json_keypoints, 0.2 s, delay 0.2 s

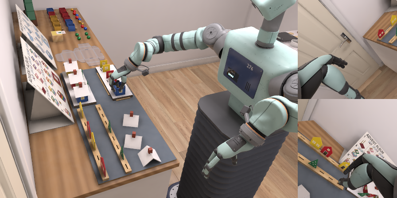R 502 -258 179, 7 -2 -100, 98 -17 7, 6, tips 13 26 105, 13 52 105, 6 37 62. L 405 316 285, 0 0 -100, -100 0 0, 81, tips 13 10 103, 18 -89 104, 3 -90 105. Base. Camera 813 634 849, -37 -70 -60, -91 41 8
{"right": {"points": [493.3, -256.3, 298.5, 488.9, -256.0, 177.8, 514.3, -260.3, 179.7], "thumb": [12.5, 26.1, 104.7], "index": [12.8, 52.4, 105.4], "middle": [5.5, 36.5, 61.9]}, "left": {"points": [405.1, 315.6, 405.2, 354.6, 315.7, 285.3, 455.2, 315.9, 285.1], "thumb": [12.7, 10.3, 103.3], "index": [17.8, -89.0, 104.3], "middle": [3.4, -89.5, 105.3]}, "base": [0.0, 0.0, 0.000]}

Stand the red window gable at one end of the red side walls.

{"right": {"points": [540.4, -166.9, 299.2, 536.9, -165.9, 178.5, 562.4, -169.7, 180.6], "thumb": [12.5, 25.4, 104.7], "index": [12.7, 52.3, 105.4], "middle": [5.5, 36.6, 61.9]}, "left": {"points": [405.4, 316.1, 405.0, 354.8, 316.0, 285.1, 455.4, 316.1, 284.9]}, "base": [0.1, 0.0, 0.000]}
